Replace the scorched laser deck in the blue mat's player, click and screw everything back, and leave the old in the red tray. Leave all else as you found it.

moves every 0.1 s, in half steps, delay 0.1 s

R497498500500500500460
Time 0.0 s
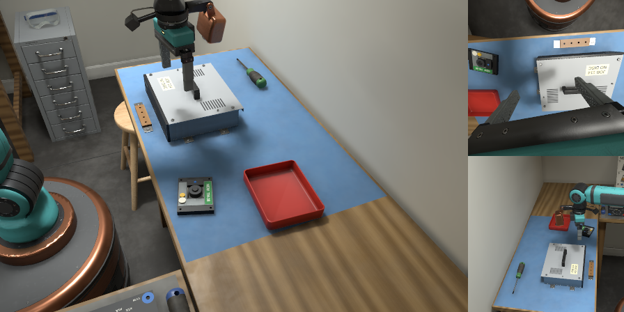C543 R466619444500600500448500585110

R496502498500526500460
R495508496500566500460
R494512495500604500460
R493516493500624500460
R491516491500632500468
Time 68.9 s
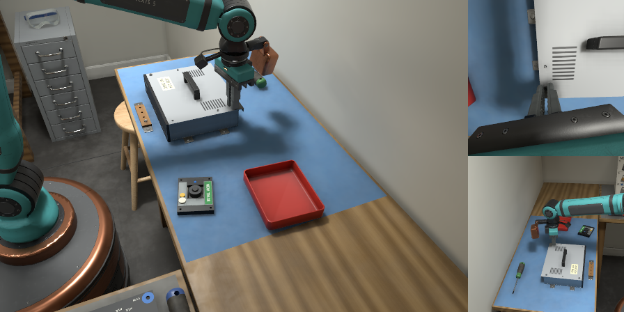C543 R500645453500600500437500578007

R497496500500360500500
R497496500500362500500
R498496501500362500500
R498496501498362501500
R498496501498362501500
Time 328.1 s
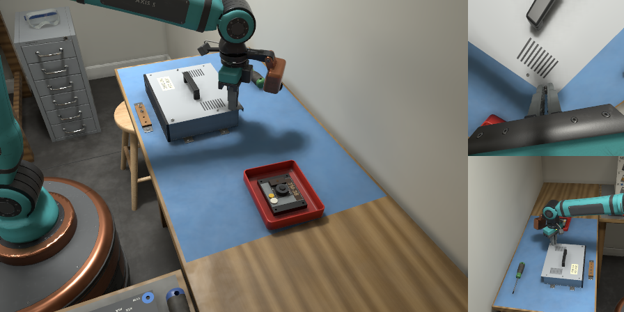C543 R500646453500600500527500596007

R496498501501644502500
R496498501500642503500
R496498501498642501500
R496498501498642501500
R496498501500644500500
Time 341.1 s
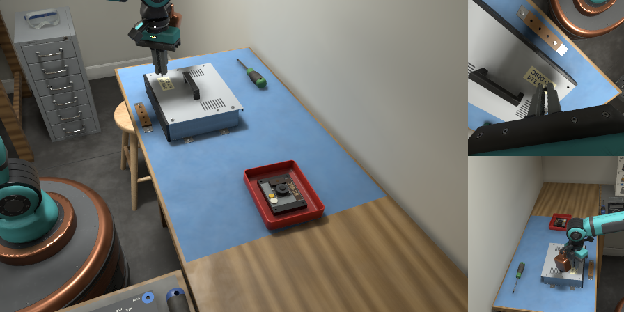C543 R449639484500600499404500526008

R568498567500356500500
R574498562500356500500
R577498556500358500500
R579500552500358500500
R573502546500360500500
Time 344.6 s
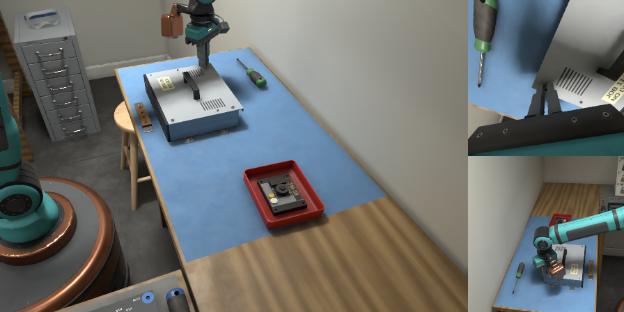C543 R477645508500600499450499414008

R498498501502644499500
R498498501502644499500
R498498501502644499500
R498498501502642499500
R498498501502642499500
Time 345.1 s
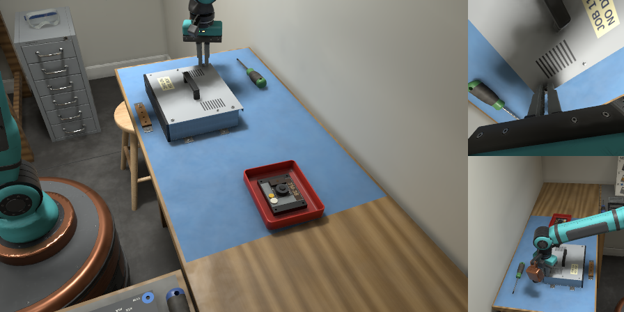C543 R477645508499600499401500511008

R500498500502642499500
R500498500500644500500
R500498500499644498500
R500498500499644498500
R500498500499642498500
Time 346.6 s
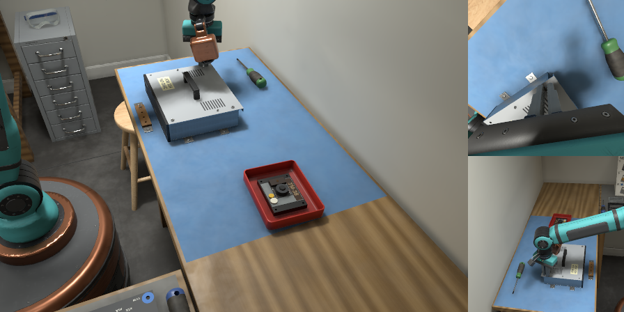C543 R477645509500600501600500500008

R499498498500636500500
R499498498500596500500
R499498498498552501500
hold
hold
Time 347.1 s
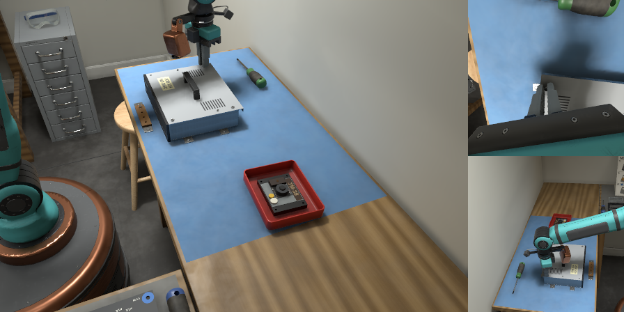C543 R477646509500600500566500425008

hold
hold
R499498498502452499510
R499496498500406500507
R499496498500370500500
R497494500500360500500
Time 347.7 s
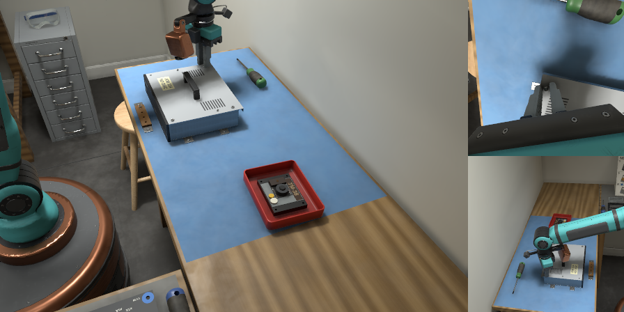C543 R477646508500600500580500441015

R497496500500358500500
R497496500500356500500
R497498500500356500500
R497498500500356500500
R499498498502358499500
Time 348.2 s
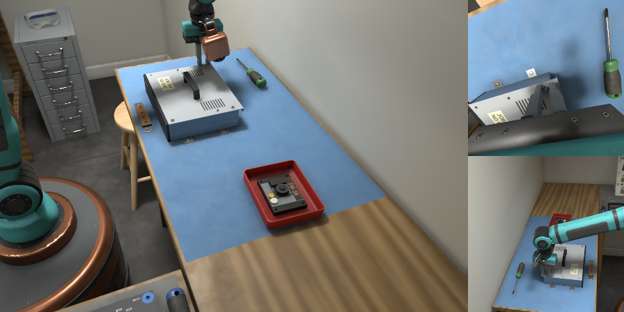C543 R477645509500600500592500539015

R499498498502358499500
R499498498502358499500
R497498500500356500500
R497496500500356500500
R497496500500356500500
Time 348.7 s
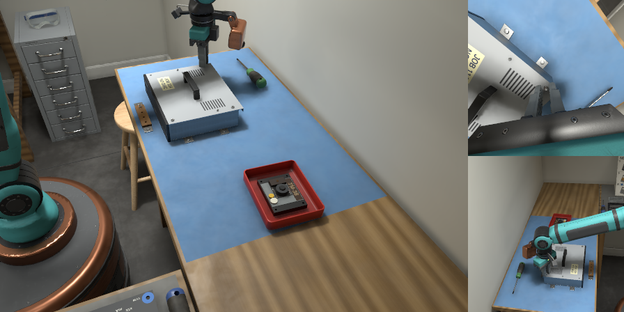C543 R477645508500600500523500597015

R499498498502358499500
R499498498502358499500
R499498498500358500500
R499498498500358500500
R500498500500356500500
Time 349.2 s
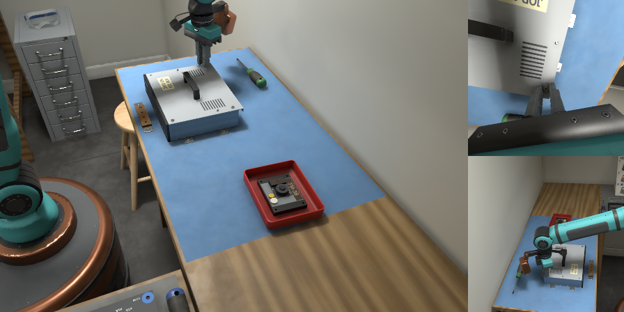C543 R477645508500600500420500561015

R500498500500356500500
R497496500500356500500
R497498500500358500500
R497498500500358500500
R499498498500358500500
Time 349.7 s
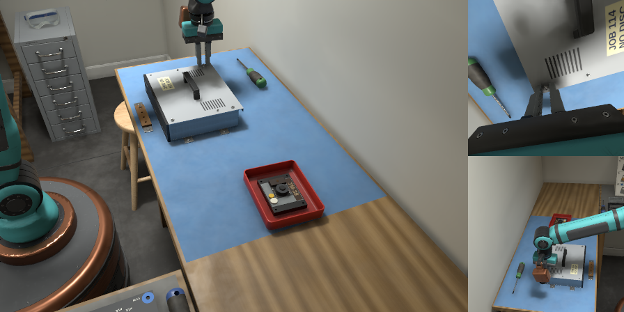C543 R477645509500600500408500461015

R500498500498358501500
R499498498498356501500
R500500500498356501500
R497500500500364500500
R497500500500404500500
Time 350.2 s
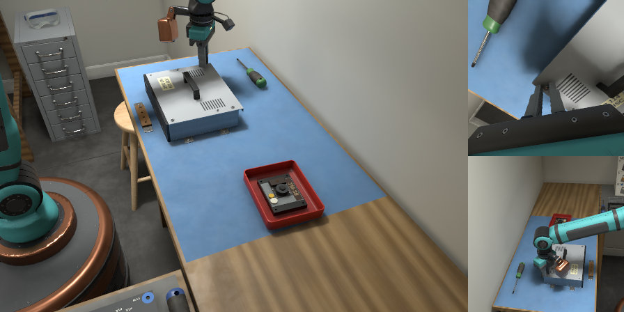C543 R477645508500600500488500401015

R497498500
R499498498500484500500
hold
hold
hold
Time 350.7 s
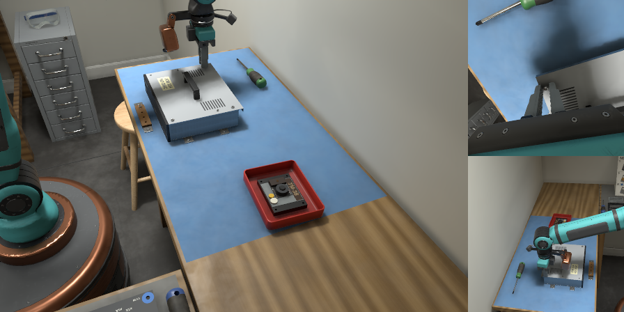C543 R477646508500600500530500405015

R498496501500546500485
R498496501500592500500
R497498500500630500500
R499498498500642500500
R499498498500644500500
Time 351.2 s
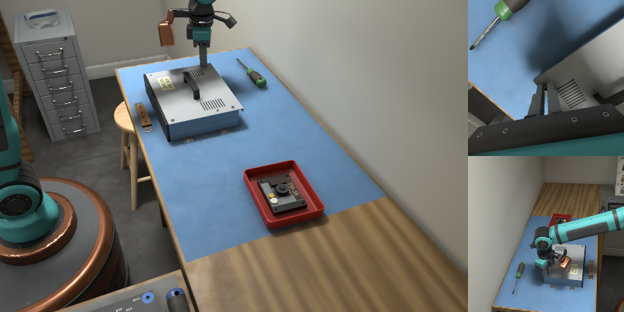C543 R477646508500600500489500401008

R499498498500644500500
R497498500500642500500
R497498500500642500500
R497498500500642500500
R497498500500644500500
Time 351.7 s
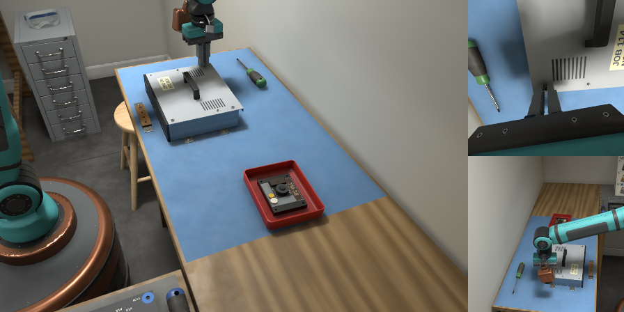C543 R477646508500600500409499459008

R497498500502644499500
R497498500500644500500
R497498500499642498500
R499498498500642500500
R497498500500642500500
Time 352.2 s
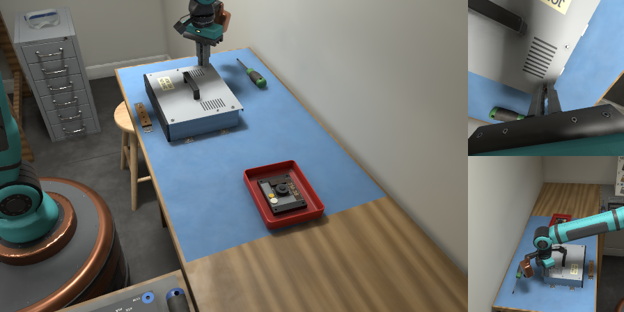C543 R477646508499600500419499559008

R497498500500642500500
R497498500499642498500
R497498500499644498500
R497498500500644500500
R497498500500644500500
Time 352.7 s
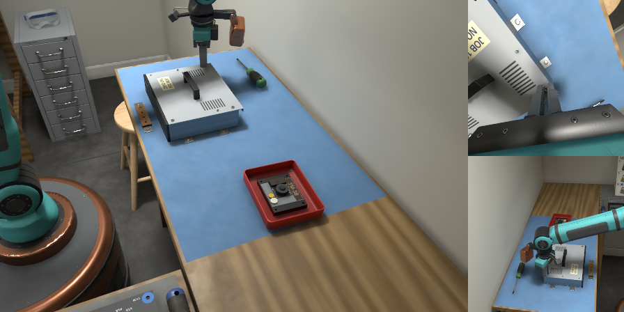C543 R477646508500600500511500599008

R497498500500642500500
R497498500498642501500
R497498500500642503500
R497498500501644502500
R497498500501644502500
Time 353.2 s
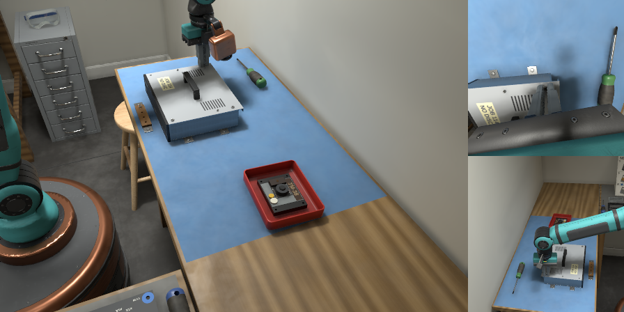C543 R477646508501600500591499541008

R497498500500644500500
R497498500500642500500
R497498500501634502500
R497498500501596502500
R497498500501552502500
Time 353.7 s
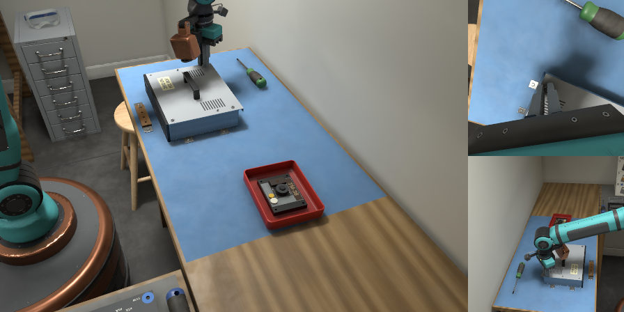C543 R477646508501600500581499442008

hold
hold
hold
hold
R499496498498452501510
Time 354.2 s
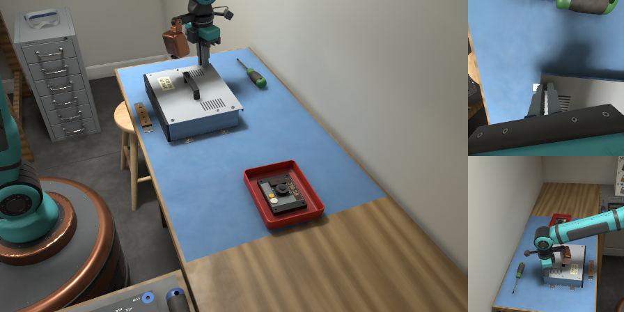C543 R477646508501600500566500425008

R497496500498406501507
R497496500500368500500
R498496501500358500500
R500496500500356500500
R500496500500358500500
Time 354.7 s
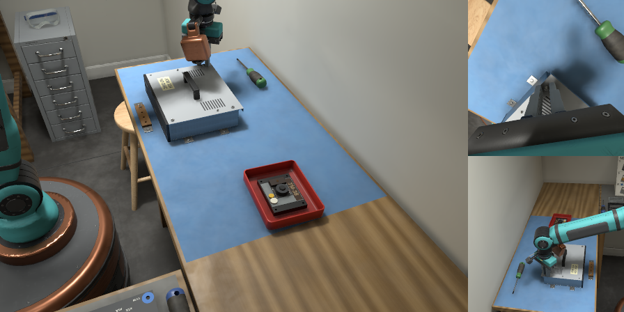C543 R477645509500600500597500477015

R499498498500358500500
R497498500502358499500
R497498500502356499500
R497496500502356499500
R499496498499356498500
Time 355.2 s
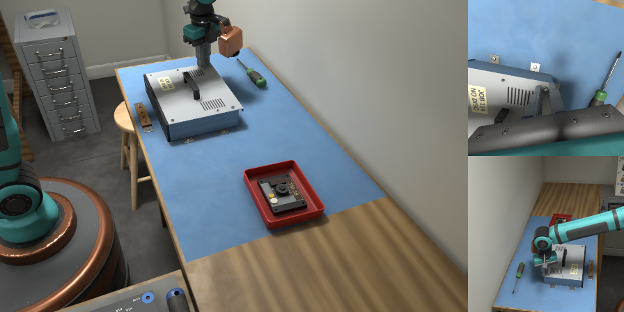C543 R477645509499600500560500580015

R499498498499358498500
R499498498500358500500
R499498498500358500500
R499498498501356502500
R497498500502356499500
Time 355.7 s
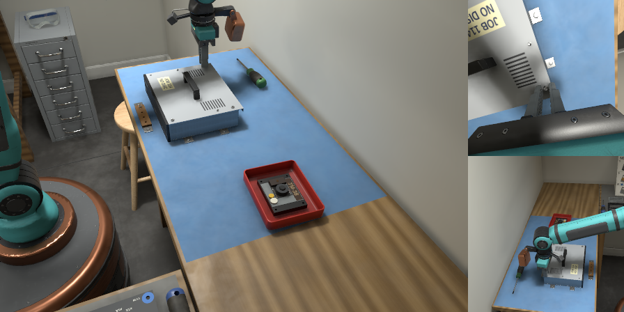C543 R477645509500600499461500592015

R497498500501358502500
R499496498500358500500
R499496498500358500500
R499498498500356500500
R497498500500356500500
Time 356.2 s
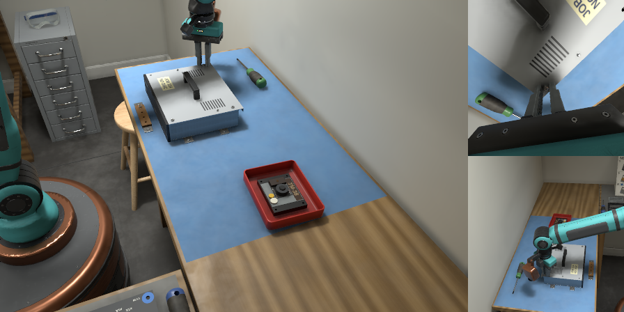C543 R477645509500600500401500513015

R499498498500358500500
R500498500500358500500
R499498498500358500500
R500498500500356500500
R497498500498356501500
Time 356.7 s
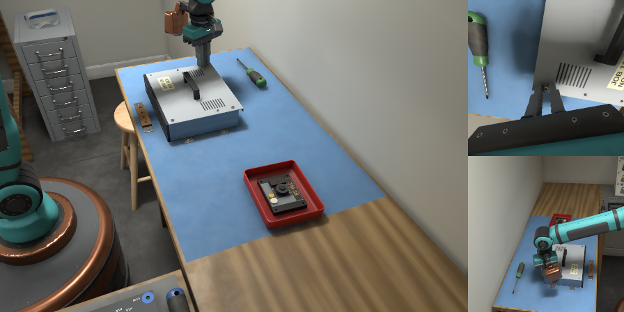C543 R477645509501600500431500427015

R499498498498356501500
R497500500498366501500
R499500498500404500500
hold
R500498500500482500500
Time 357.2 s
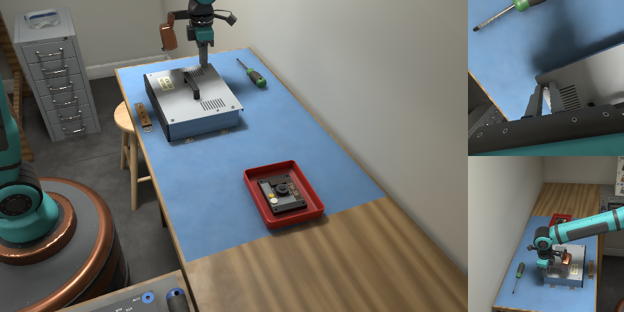C543 R477646508500600500526500404015

hold
hold
R497498500
R497498500500526500485
R497498500500570500500
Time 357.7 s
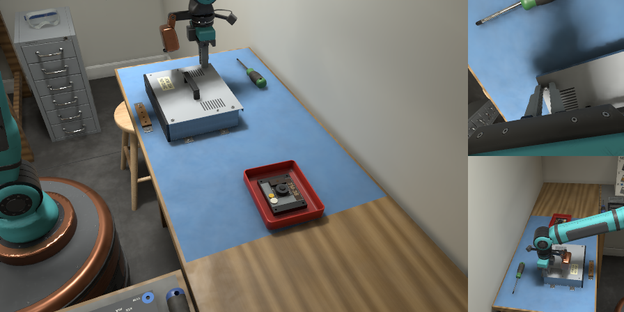C543 R477646509500600500530500405014

R497498500500612500500
R497498500500634500500
R497498500500642500500
R497498500500644500500
R497498500502644499500
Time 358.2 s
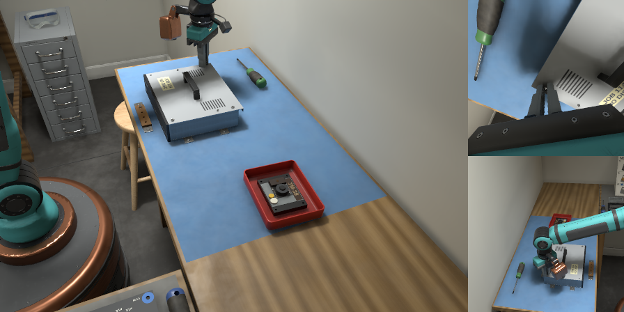C543 R477646508500600499459499409008

R497498500502642499500
R497498500502642499500
R497498500500642500500
R498498501500644500500
R498498501500644500500
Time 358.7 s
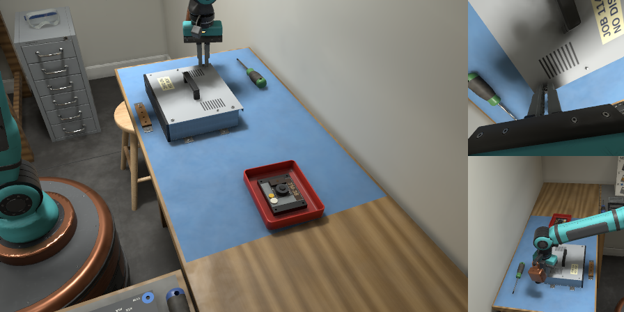C543 R477646508500600500400500500008

R498498501500644500500
R498498501502642499500
R498498501500642497500
R498498501499642498500
R500498500499644498500
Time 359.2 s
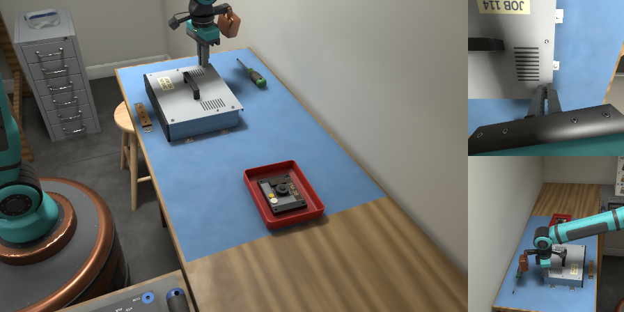C543 R477646508499600500450500587008

R500498500500644500500
R500498500500644500500
R500498500500642500500
R499498498499642498500
R499498498499642498500
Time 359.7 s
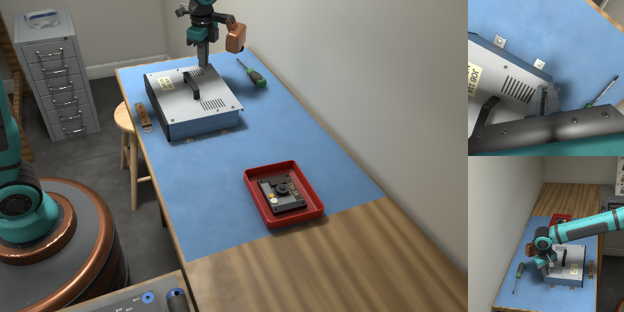C543 R477646509499600500541500591008

R499498498499644498500
R499498498500644500500
R497498500500642500500
R497498500500642500500
R497498500500642500500
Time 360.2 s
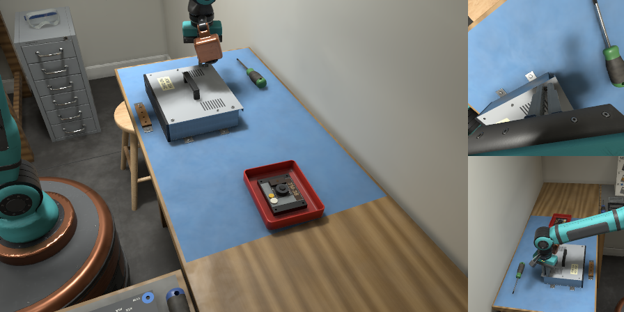C543 R477646509501600500600499500008

R499498498501644502500
R499498498501618502500
R499498498501574502500
hold
hold
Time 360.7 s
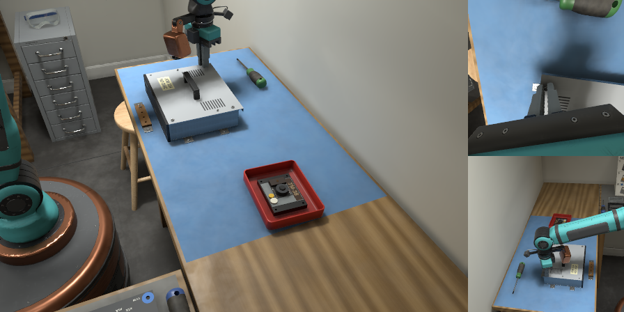C543 R477646509501600500567500426008

hold
hold
R497496500500454500510
R497496500500406500507
R497496500500370500500
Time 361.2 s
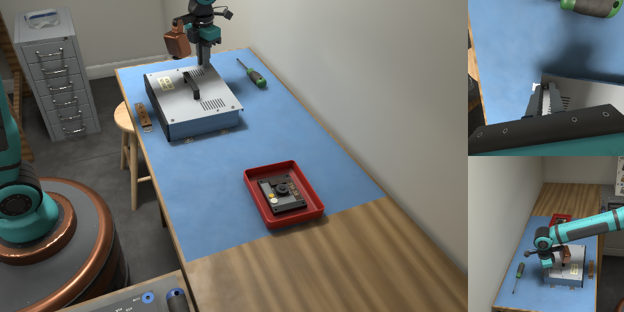C543 R477646509500600500569500428014

R499496498500360500500
R499496498499358498500
R499496498499356498500
R497496500499356498500
R497498500500356500500
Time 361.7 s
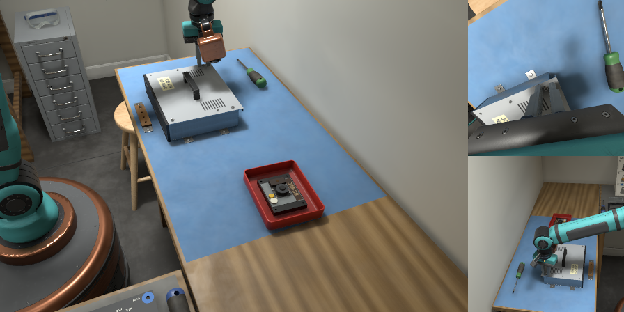C543 R477645508500600500596500529015

R497498500500358500500
R499498498500358500500
R499498498500358500500
R499498498500356500500
R497498500500356500500
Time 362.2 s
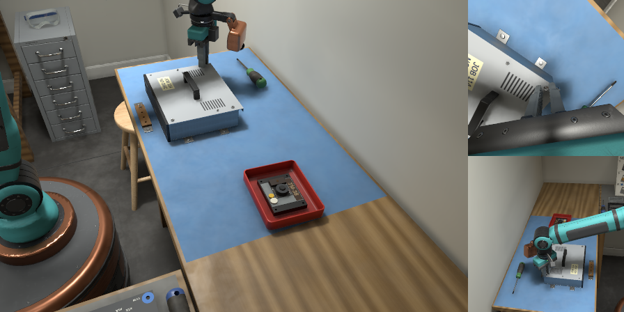C543 R477645508500600500523500597015

R497496500502358499500
R497496500503358500500
R499496498501358502500
R500498500500356500500
R500498500500356500500
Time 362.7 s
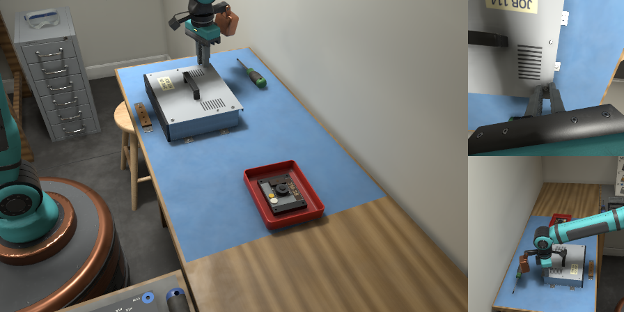C543 R477645508500600500427500569015

R497498500500358500500
R499498498500358500500
R499498498500358500500
R499498498500356500500
R499498498500356500500
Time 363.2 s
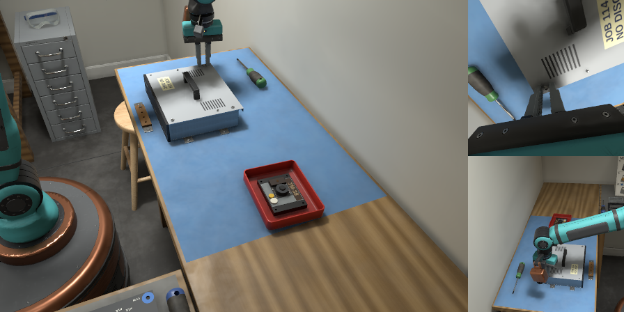C543 R477645509500600500402500481015

R499498498500356500500
R500498500500358500500
R498498501498358501500
R498498501498358501500
R497500500500364500500
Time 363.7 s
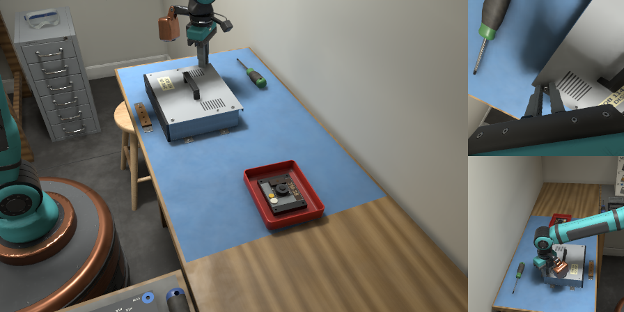C543 R477645509500600500477500403015

R499500498500404500500
R499498498500448500500
hold
hold
R497498500
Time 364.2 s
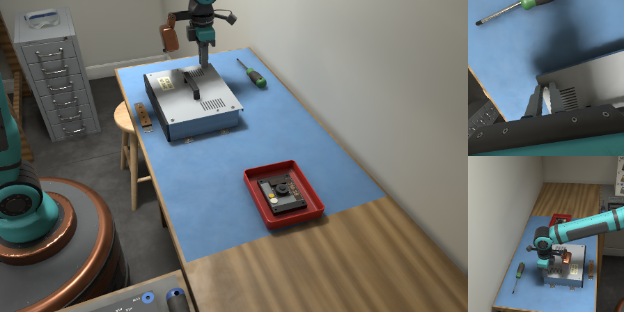C543 R477646509500600500530500405015

hold
R497498500500526500485
R499498498500570500500
R499498498500612500500
R499498498500634500500
R497498500500640500500
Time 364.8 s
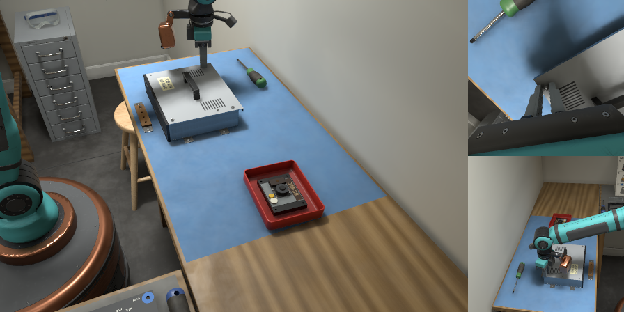C543 R477646508500600500499500400015

R497498500500642500500
R499498498500642500500
R499498498502644499500
R499498498502644499500
R497498500502644499500
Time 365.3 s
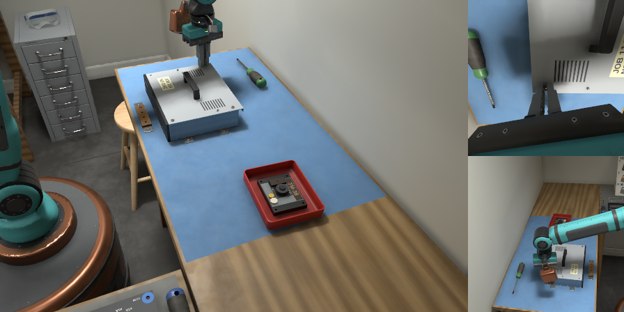C543 R477646509500600499413499450007

R497498500500642500500
R497498500500642500500
R497498500500642500500
R497498500500644500500
R497498500500644500500
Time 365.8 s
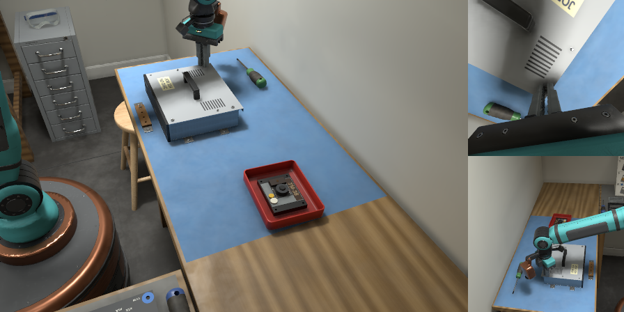C543 R477646509500600500409499541007

R497498500500642500500
R497498500500642500500
R497498500498642501500
R497498500498644501500
R497498500498644501500
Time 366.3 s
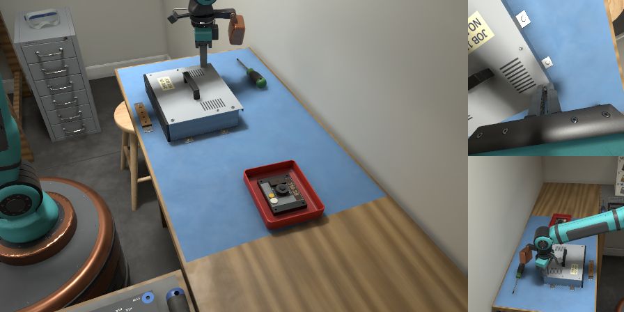C543 R477646508500600501500499600007

R497498500500642500500
R497498500500642500500
R497498500500642500500
R497498500498644501500
R497498500498644501500
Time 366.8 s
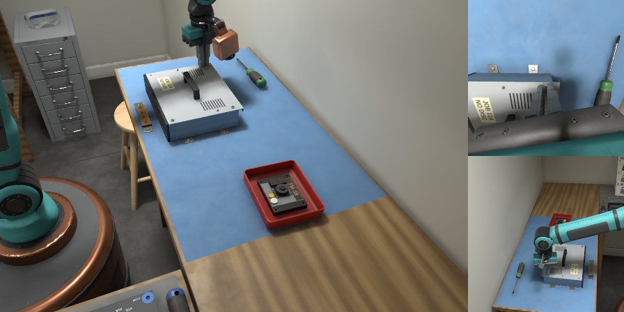C543 R477646508500600501587499550007

R497498500498644501500
R497498500501642502500
R497498500501642502500
R497498500501618502500
R497498500500574500500
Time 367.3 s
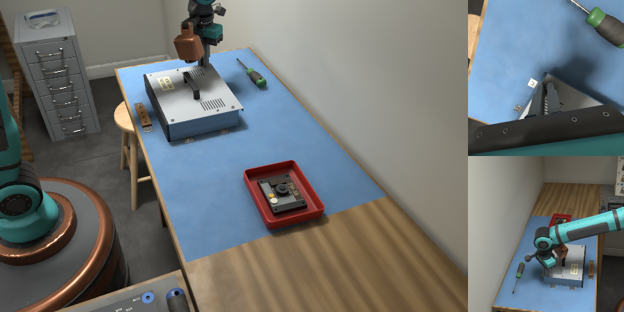C543 R477646508501600500586500450007

hold
hold
hold
hold
R497498500500452500510
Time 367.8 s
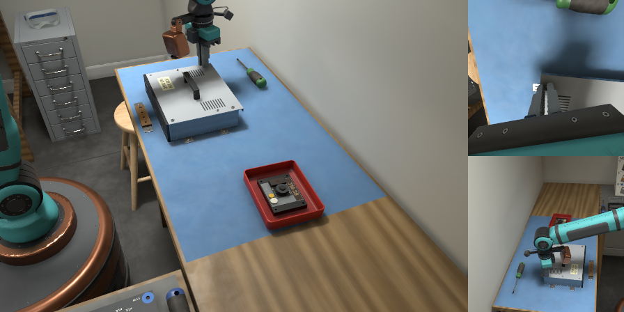C543 R477646508501600500566499425007

R497498500500406500508
R500498500500370500500
R500496500500360500500
R500494500500358500500
R497496500500356500500
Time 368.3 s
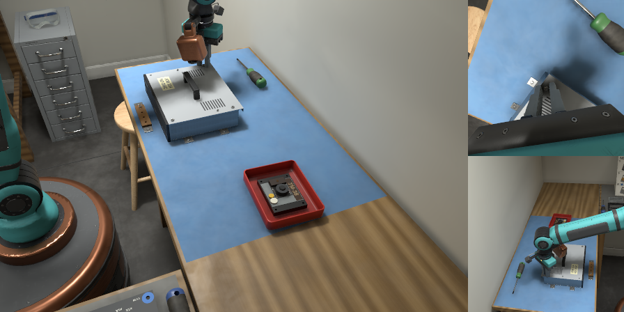C543 R477646509500600500597500477015

R499496498500356500500
R499498498500356500500
R499498498500358500500
R497498500500358500500
R497498500502358499500
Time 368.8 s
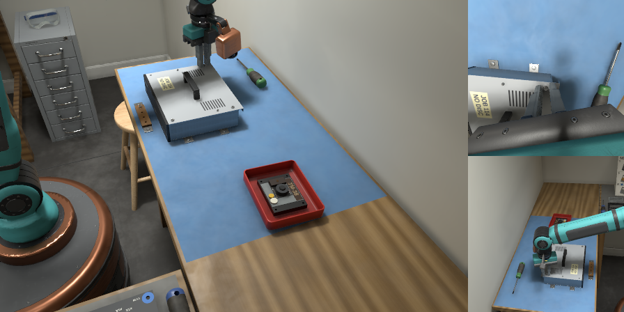C543 R477646509499600500568500573015

R497496500502356499500
R499496498502356499500
R499496498500356500500
R499498498500358500500
R497498500500358500500
